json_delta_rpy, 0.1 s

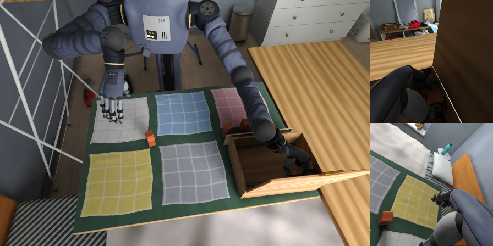R 580 -38 230, 0 0 -100, 100 0 0, 96, tips 15 -12 123, 21 106 124, 4 106 125, -13 107 122, -28 104 102. L 719 589 85, 53 23 -82, 22 -97 -13, 25, tips 14 -26 124, 24 -66 125, 6 -66 125, -10 -43 56, -22 -42 51. Base. Camera 1029 219 799, -57 -5 -82, -10 100 0

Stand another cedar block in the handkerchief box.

{"left": {"grip": 0.11}}
